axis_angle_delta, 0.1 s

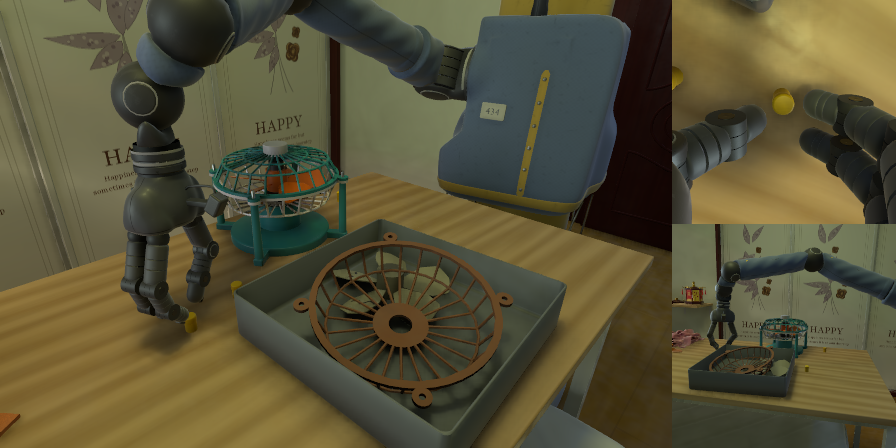R 1022 -206 51, 6 5 -100, 98 21 6, 25, tips 0 -24 177, 15 23 178, -15 23 178. Base. Camera 1295 236 384, -75 -51 -43, -56 83 -1

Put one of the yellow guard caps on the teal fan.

position: -0.1 -0.1 -2.0; rotation: 0.91 0.09 -0.41 0.1; gripper: 2.5; thumb: 0.0 0.0 0.0; index: 0.0 0.0 0.0; middle: 0.0 0.0 0.0
base: 0.0 0.0 0.0
